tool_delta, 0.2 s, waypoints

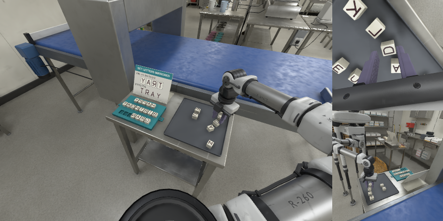R 249 509 442, 0 100 1, 55 1 -83, 33. Base. Head 2 46. Camera 559, 0 72 70, 100 0 0

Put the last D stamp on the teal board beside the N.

R500500500500500500500 B500500500
